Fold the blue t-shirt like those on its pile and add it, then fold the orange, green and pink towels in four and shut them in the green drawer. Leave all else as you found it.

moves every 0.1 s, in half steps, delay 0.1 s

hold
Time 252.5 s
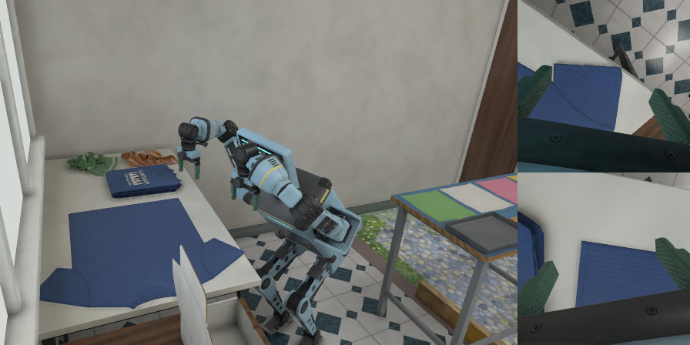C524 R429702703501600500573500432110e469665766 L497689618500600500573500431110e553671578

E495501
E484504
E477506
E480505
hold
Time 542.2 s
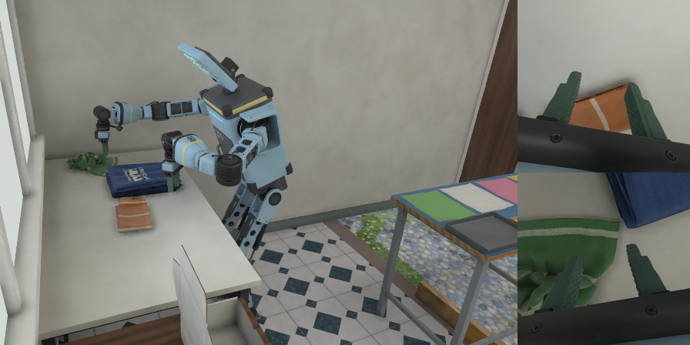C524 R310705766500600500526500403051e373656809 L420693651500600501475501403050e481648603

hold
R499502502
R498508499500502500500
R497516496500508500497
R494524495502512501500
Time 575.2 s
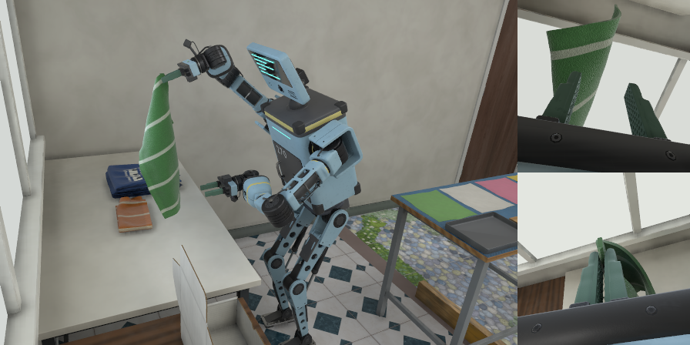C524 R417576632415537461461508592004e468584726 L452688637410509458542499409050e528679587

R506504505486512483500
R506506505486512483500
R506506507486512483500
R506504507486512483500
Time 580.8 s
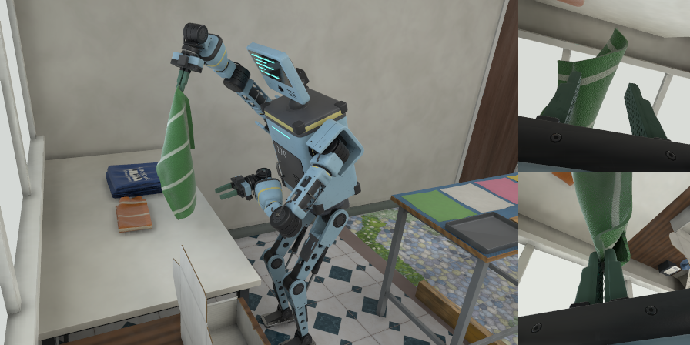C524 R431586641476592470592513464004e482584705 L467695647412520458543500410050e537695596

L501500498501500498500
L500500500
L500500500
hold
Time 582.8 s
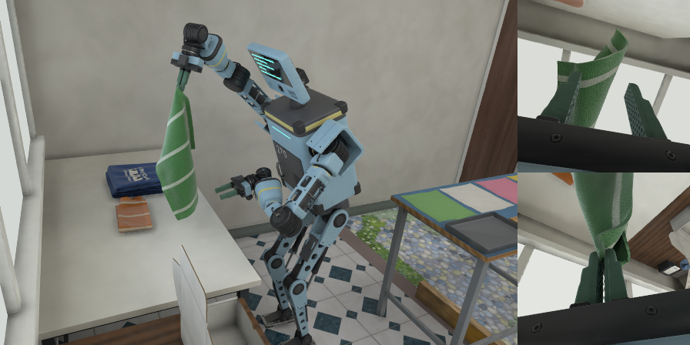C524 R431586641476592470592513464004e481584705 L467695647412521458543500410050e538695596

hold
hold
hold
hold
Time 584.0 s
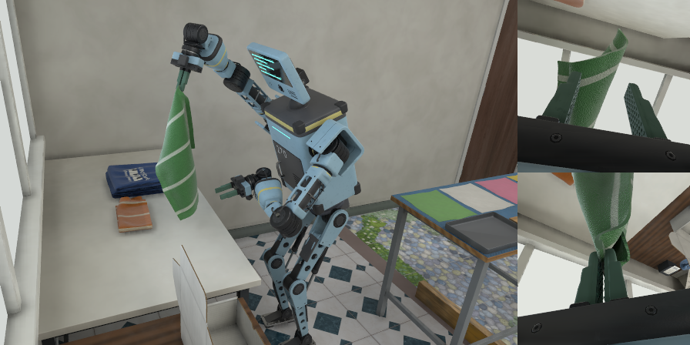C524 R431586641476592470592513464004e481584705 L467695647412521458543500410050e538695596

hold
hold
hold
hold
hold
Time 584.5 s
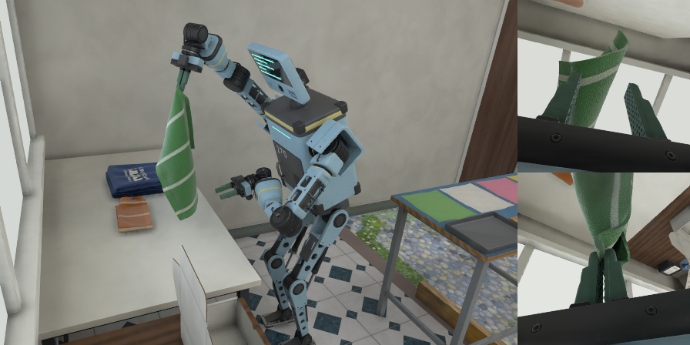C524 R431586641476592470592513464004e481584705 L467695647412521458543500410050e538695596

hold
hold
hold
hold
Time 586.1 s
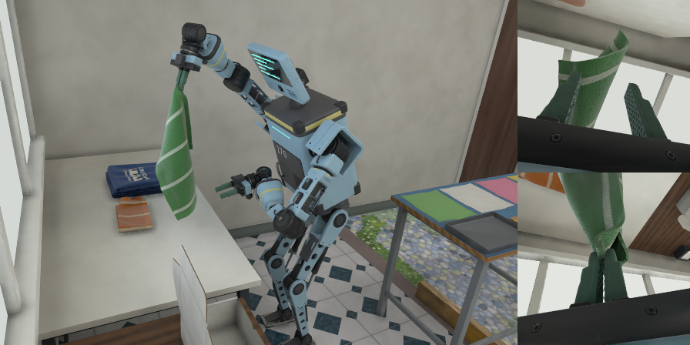C524 R430586642477592469583501444004e482584705 L468695649412521458543500410050e541700600

R496500505493520492500 L500498504e509512513
R496500505493520490500 L499498506e509512513
R498500504495520491500 Le511514514
R499498502494520493500 L501496503
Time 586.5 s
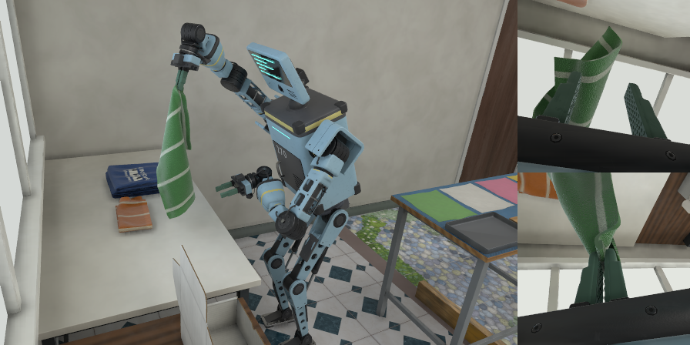C524 R430586643478592467573493432004e478584708 L468695650412521458543500410050e544703603

R497502503493522492500 L502500505e511512514
R496500505493522492500 L501498507e514514517
R497500505493520490500 L499500506e512512517
R498498504493520490500 L500498504e506506511
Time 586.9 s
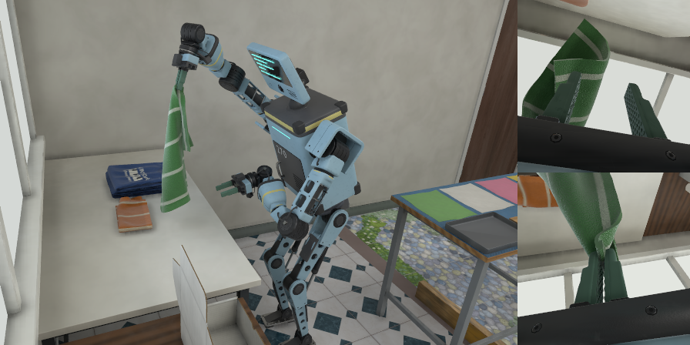C524 R429586644478592466561486422004e476585711 L468694651412521458543501410050e546706606

R498498504494520493500 L500498504
R497500503494520493500 L500498504
R497500503493520492500 L502500505
R498500504493520490500 L502498505
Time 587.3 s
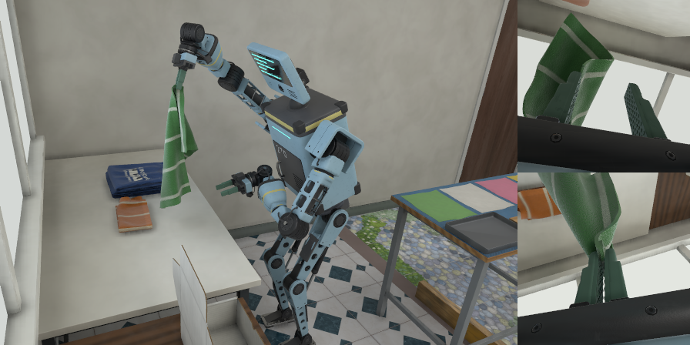C524 R429586644478591465548479415004e475585712 L468694652412521458543501410050e547706607

R497498505493520490500 L500498504
R497500503493520492500 L500498504
R497500503494520493500 L500500504
R497500503495520491500 L501500507
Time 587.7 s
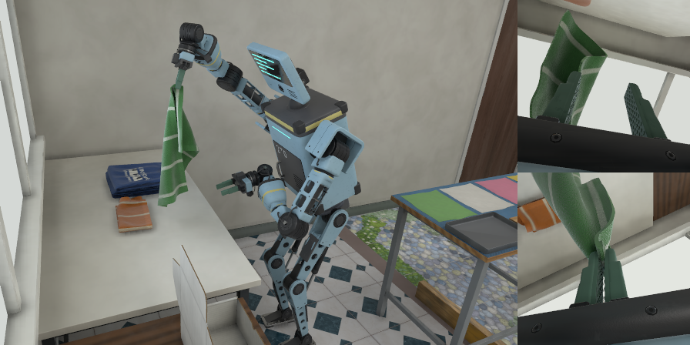C524 R428586645479591464534472410004e473585714 L468693653412520458543501410050e546707608

R498498504493520492500 L502498505
R498500504493520492500 L502498505
R496500505493520492500 L500498504e507508514
R496498503493520490500 L500498504e512512517
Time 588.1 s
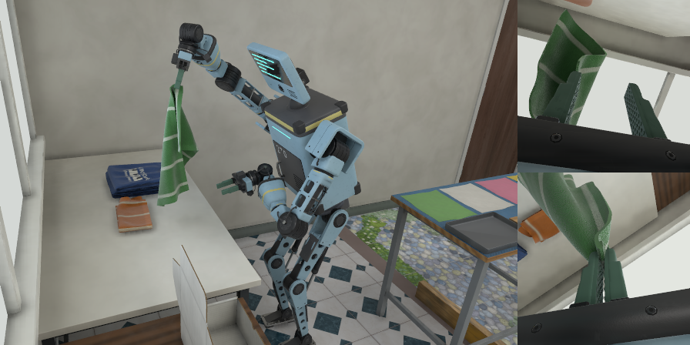C524 R427586646479590463518466408004e471586716 L468693654412520458543501410050e546707609

R498498504493520490500 L500498504e512512517
R498498504494520493500 L500498504
R496500505494520493500 L500500504498500499500
R496500503493520492500 L500498504
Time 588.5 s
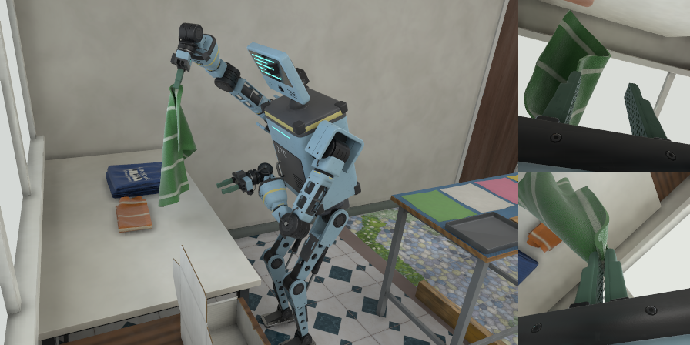C524 R427586647478590462503462408004e470586717 L468693655412521458543500410050e548709612

R497500503493520492500 L502498505
R498500504493522490500 L501498507
R498498504493522490500 L501498507
R497500503494520493500 L500498504
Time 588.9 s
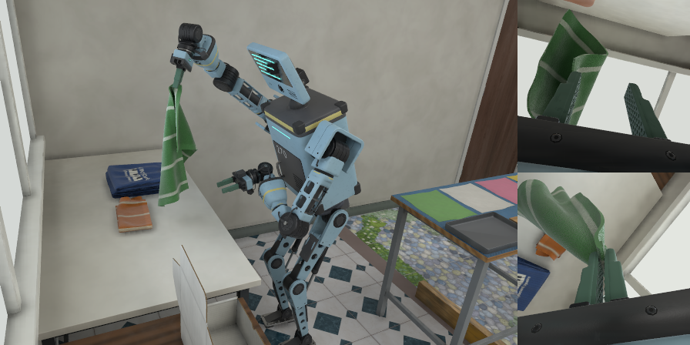C524 R426586647478589461486457411004e469587719 L468692657412521458543500410050e548709613

R496500505494520493500 L500498504
R496500505493520490500 L500498504
R498498504493520490500 L500498504
R498498504493520492500 L500500504
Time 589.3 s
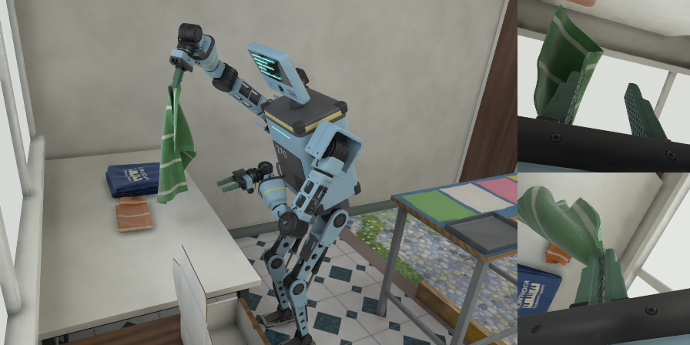C524 R425586648478589460470455416004e468587720 L469692658412521458543500410050e547709615

R498498504494520493500 L502500505
R497500503494516493500 L502498505
R499500502495512496500
hold
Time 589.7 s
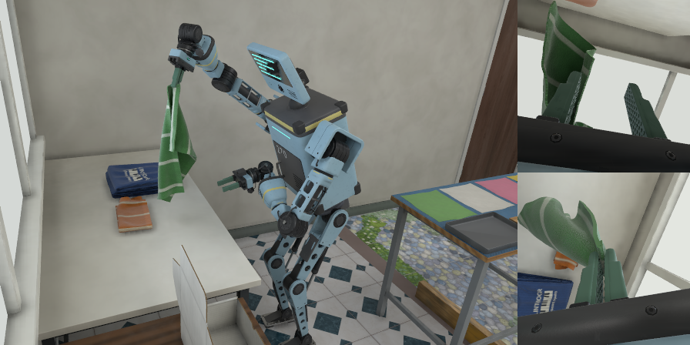C524 R425585649477588459458453422004e467588721 L469692659412521458543500410050e547709616

hold
L500500500
hold
hold
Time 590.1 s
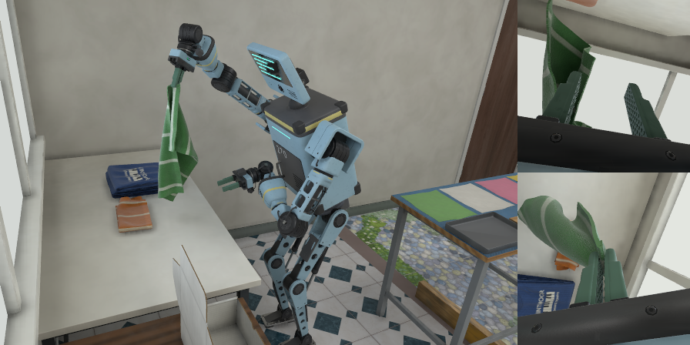C524 R425585649477588459457453423004e466588722 L469692659412521458543500410050e547709616

hold
hold
hold
hold
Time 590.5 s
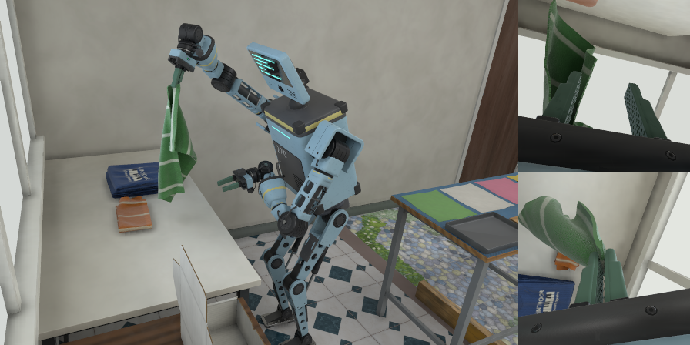C524 R425585649477588459457453423004e466588722 L469692659412521458543500410050e547709616

hold
hold
hold
hold
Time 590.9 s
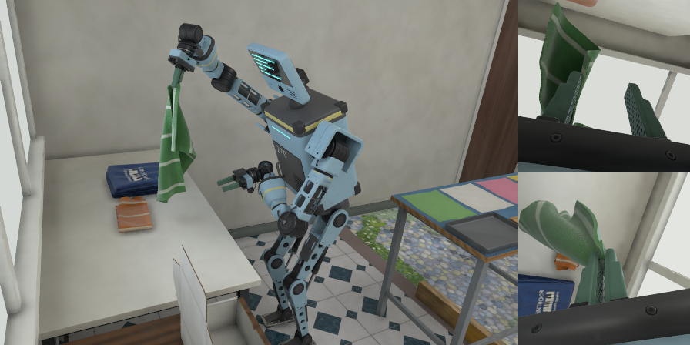C524 R425585649477588459457453423004e466588722 L469692659412521458543500410050e547709616

hold
hold
hold
hold
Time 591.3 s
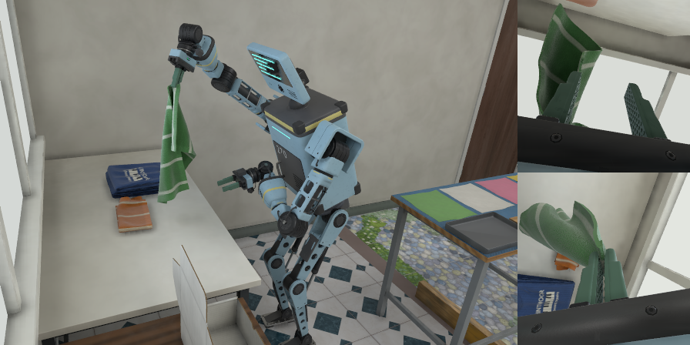C524 R425585649477588459457453423004e466588722 L469692659412521458543500410050e547709616

hold
hold
hold
hold
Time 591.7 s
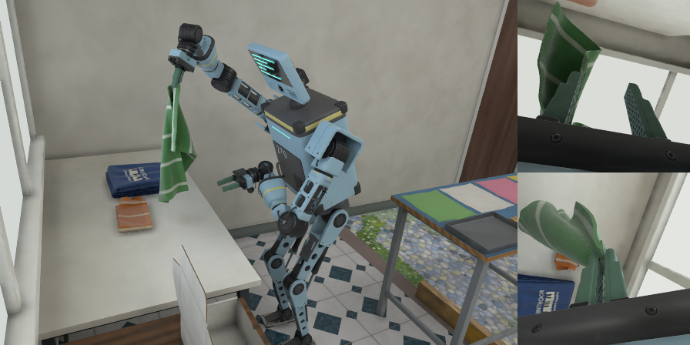C524 R425585649477588459457453423004e466588722 L469692659412521458543500410050e547709616

hold
hold
hold
hold
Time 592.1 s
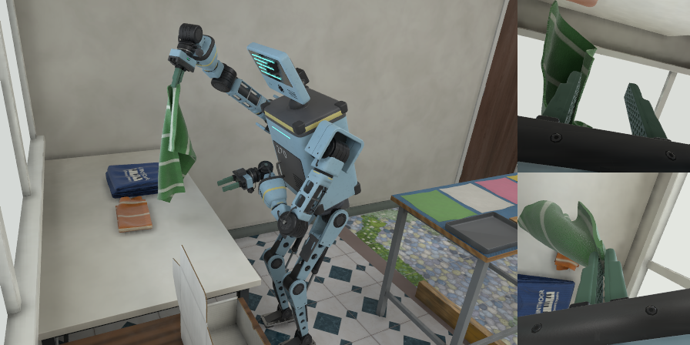C524 R425585649477588459457453423004e466588722 L469692659412521458543500410050e547709616

hold
hold
hold
hold
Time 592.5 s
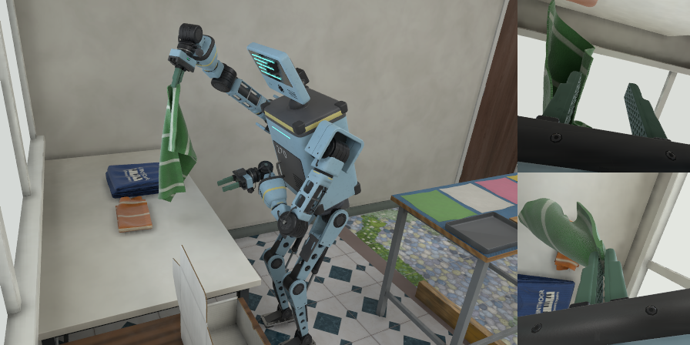C524 R425585649477588459457453423004e466588722 L469692659412521458543500410050e547709616

hold
hold
hold
hold
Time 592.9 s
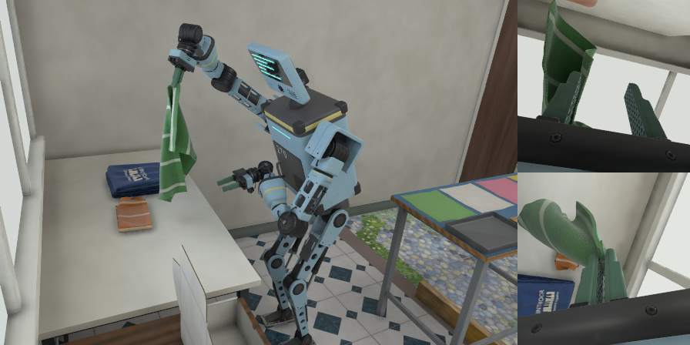C524 R425585649477588459457453423004e466588722 L469692659412521458543500410050e547709616

hold
hold
hold
hold
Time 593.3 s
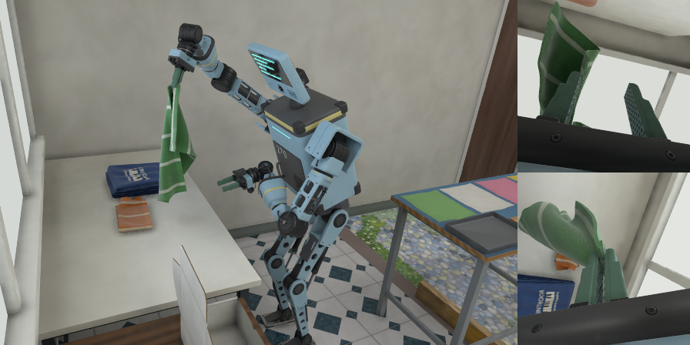C524 R425585649477588459457453423004e466588722 L469692659412521458543500410050e547709616

hold
hold
hold
hold
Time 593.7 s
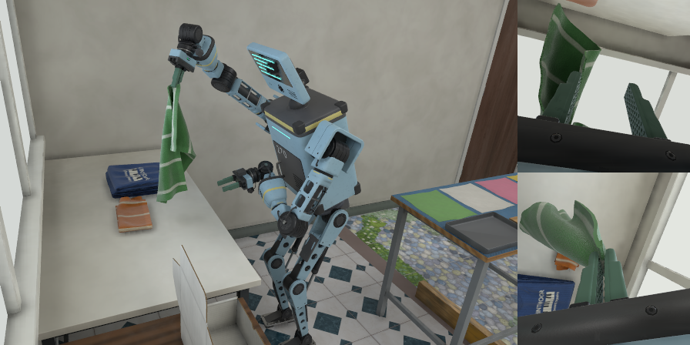C524 R425585649477588459457453423004e466588722 L469692659412521458543500410050e547709616

hold
hold
hold
hold
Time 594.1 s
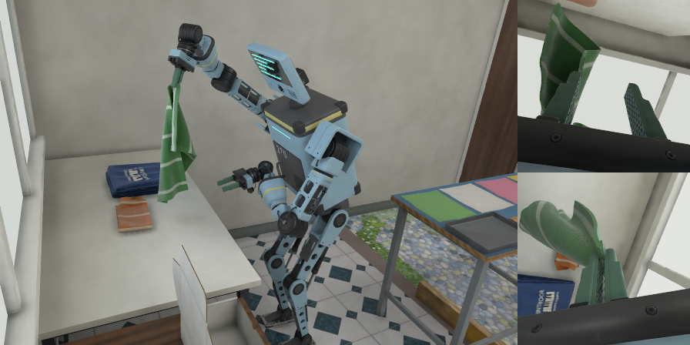C524 R425585649477588459457453423004e466588722 L469692659412521458543500410050e547709616

hold
hold
hold
hold
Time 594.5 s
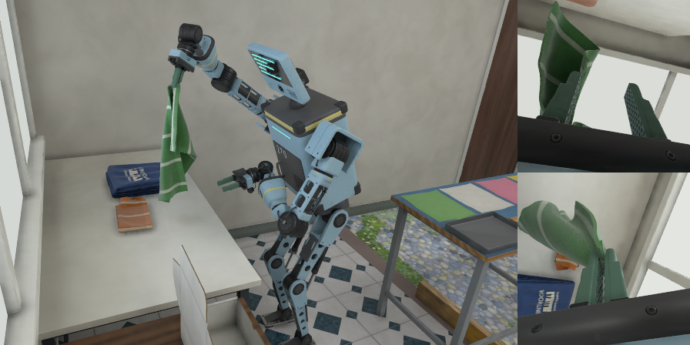C524 R425585649477588459457453423004e466588722 L469692659412521458543500410050e547709616

hold
hold
hold
hold
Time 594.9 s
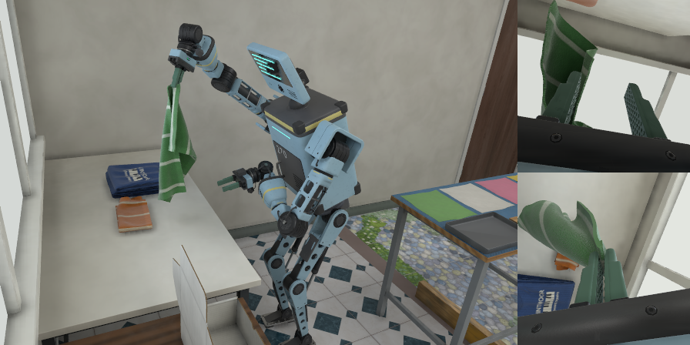C524 R425585649477588459457453423004e466588722 L469692659412521458543500410050e547709616

hold
hold
hold
hold
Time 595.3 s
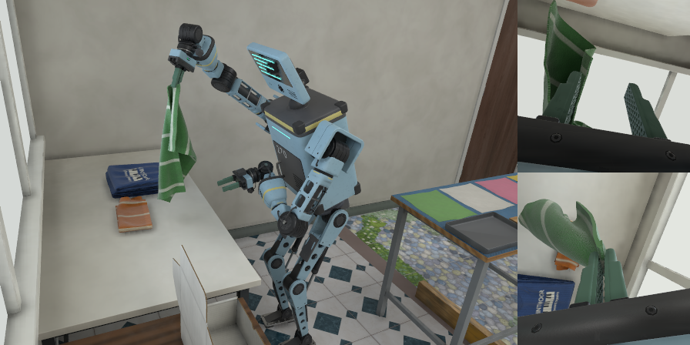C524 R425585649477588459457453423004e466588722 L469692659412521458543500410050e547709616

hold
hold
hold
hold
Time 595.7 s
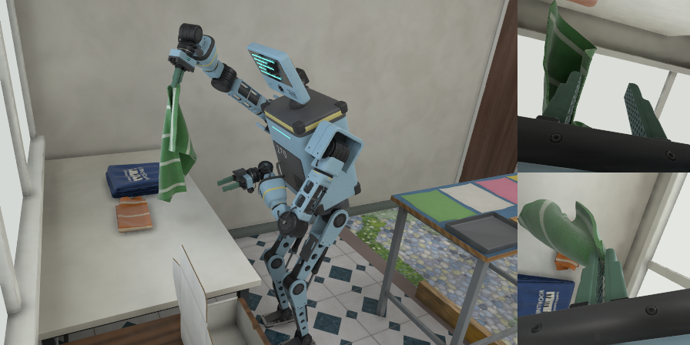C524 R425585649477588459457453423004e466588722 L469692659412521458543500410050e547709616

hold
hold
hold
hold
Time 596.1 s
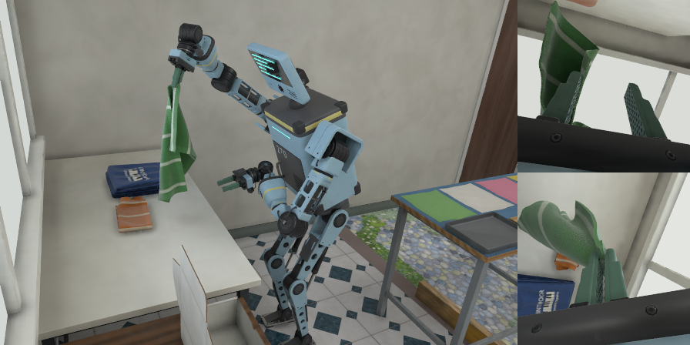C524 R425585649477588459457453423004e466588722 L469692659412521458543500410050e547709616

hold
hold
hold
hold
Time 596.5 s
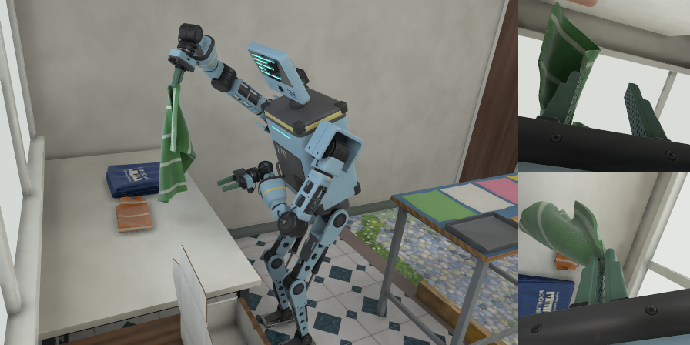C524 R425585649477588459457453423004e466588722 L469692659412521458543500410050e547709616

hold
hold
L488498501499498502500
L478496501499496502496
L462494500498496504500
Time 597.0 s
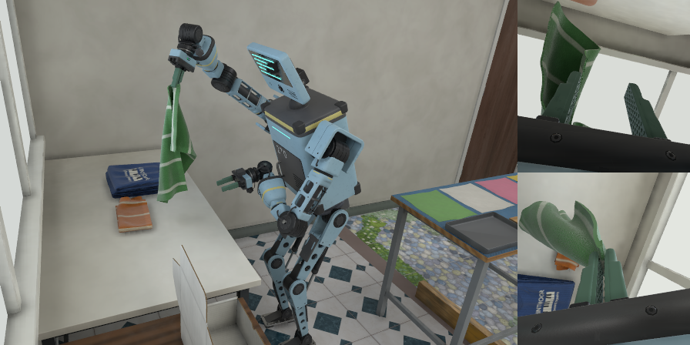C524 R425585649477588459457453423004e466588722 L467691659412520457544500410050e546709616

L453492500498494504494
L449492501498494504500e466484515
L449492501498494504500
L449492496497494505495
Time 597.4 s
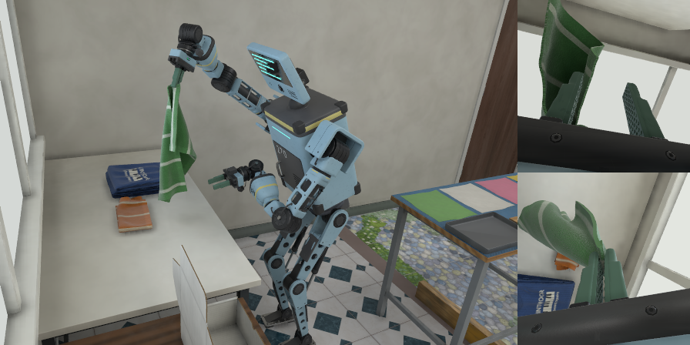C524 R425585649477588459457453423004e466588722 L457690659413517453548500412044e541707620

L449494496497494505493
L449494492497492505500
L450494488497492505500
L453496483497494503500e473482505
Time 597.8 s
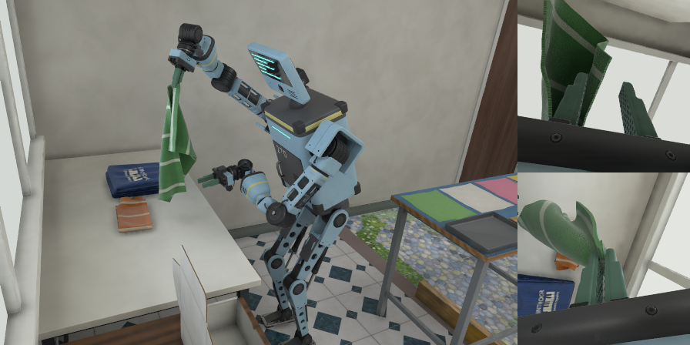C524 R425586649477588459457453423004e466588722 L446688657416512448553500415037e535704623

L452498480498496504500e475482497
Re506492501 L454500476499498502500e478482494
L455502474
R500498500 L455502473
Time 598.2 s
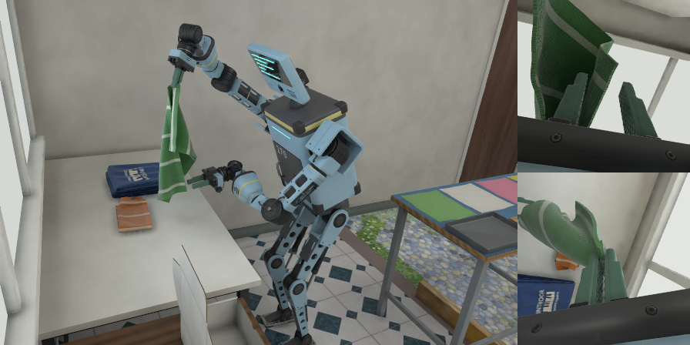C524 R425586649477588459457453423004e466588722 L436688653417510445555500417037e529700624

L460504473
L470504475
L479504479
L490504489
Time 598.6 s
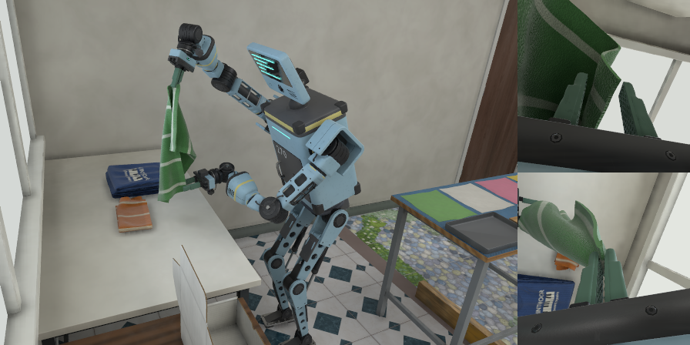C524 R425585649477588459457453423004e466588722 L428689647417510445555500417037e527698622

hold
hold
L500500500500500500463
hold
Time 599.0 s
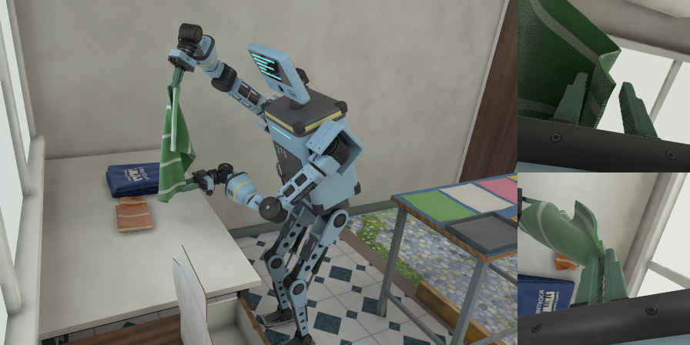C524 R425585649477588459457453423004e466588722 L427689646417510445555500417035e527698622

hold
hold
hold
hold
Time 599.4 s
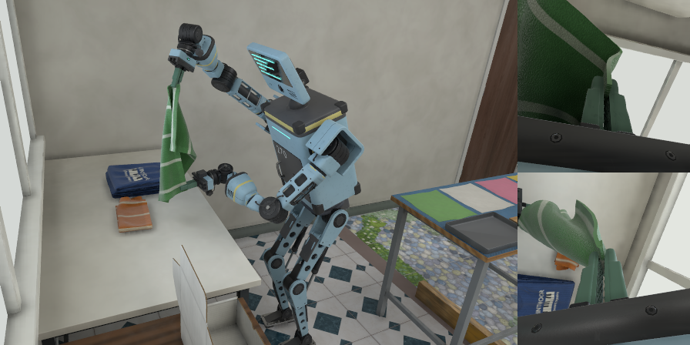C524 R425585649477588459457453423004e466588722 L427689646417510445555500417003e527698622

hold
hold
hold
hold
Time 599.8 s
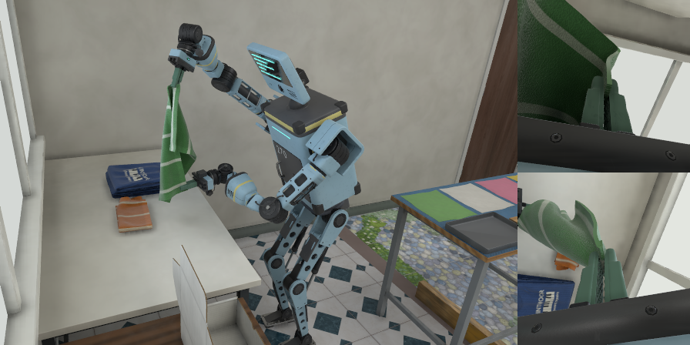C524 R425585649477588459457453423004e466588722 L427689646417510445555500417003e527698622

R498500504502496501500 L503500495501502498500
R495500506505490504500 L504500486500506496500
R493502510507482510500 L507500479500508491500
R492502512508476512500 L510498474501510489500e512498459
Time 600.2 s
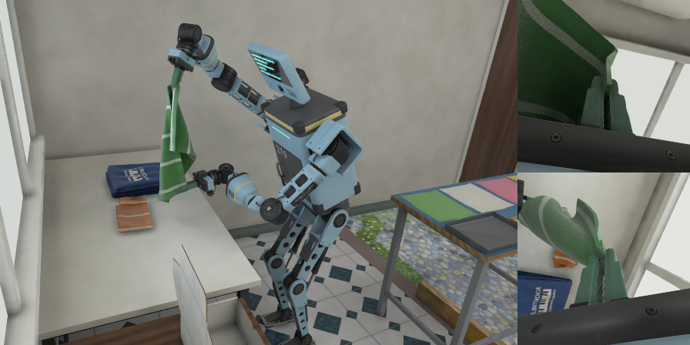C524 R424586650477589460462454420004e467588722 L428689644416512447553499415003e528698620

R492504516510472511500 L509498471503512488500e515496454
R492504518510472511500 L509496471503512488500e517496455
R491506515509472513500 L511496472501512489500e516496457
R491508515509472513500 L512494470501512489500
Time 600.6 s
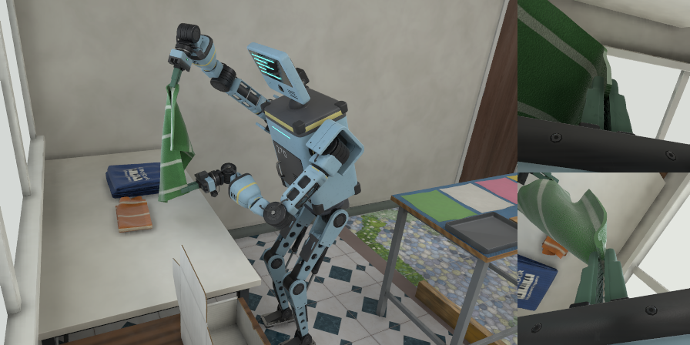C524 R422586653477589461483457411004e465588724 L430689638413521455545497411003e531697611

R493510515509472513500 L512492470501512487500
R494508517509472513500e490502522 L513490471501512487500
R494508517509472513500 L513492473501512489500
R494508517509474513500 L513492473502512490500
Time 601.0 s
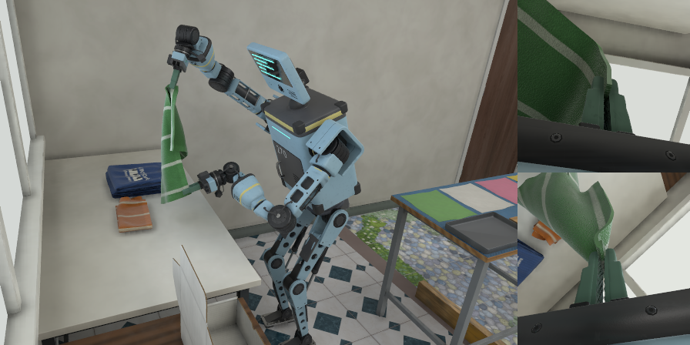C524 R421588657476590463506463407004e463590728 L433687632412529463537494407003e534696602

R493512515510474511500 L514492474503512488500
R492512516510472511500 L515490472501512487500
R494510517509472513500 L515490472501512487500
R494512517509472513500 L515488472501512487500
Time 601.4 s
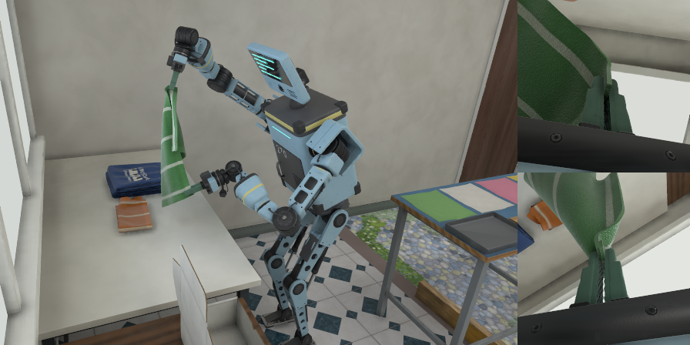C524 R419591660476590464527471408004e461591731 L436685626412537471528492404003e538693594

R494512517510472511500 L515488472495514487500e510470454
R496514518511472510500 L518488471488514483500
R496514518511472510500 L519486469485514480500
R495516520510474511500 L519482469485512480500
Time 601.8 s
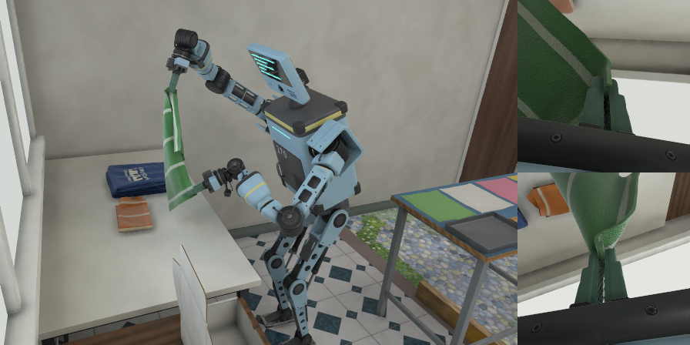C524 R418594664476591466548481414004e459594735 L440683620414545478517485403003e540688584

R496520522510474511500 L521482470485512480500
R496522522511472510500e490510526 L521480470485512480500
R497522521511472510500 L521476468485514480500
R497522521513472510500 L521476468486514483500
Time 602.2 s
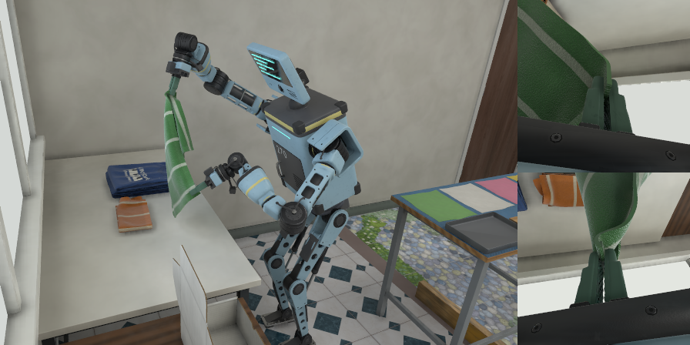C524 R417598668475591468565491425004e456596740 L444678613419555480505473404003e541680577

R497524521513472510500 L523476469486512483500
R497526521511472510500 L521474470485512480500
R500526520511472510500 L521472470485512480500
R501526518511472510500 L520472472485514480500
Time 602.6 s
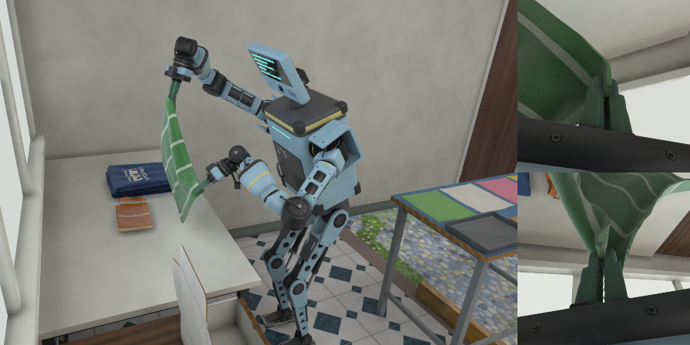C524 R417603673475592471580502440004e454600745 L449673606426564481491463408003e543672571

R501528516511474510500 L522472473485514480500
R502528514511472510500 L521472474485512480500
R501526512511472510500 L518472475484514482500
R503528508511472510500 L518472475486516483500
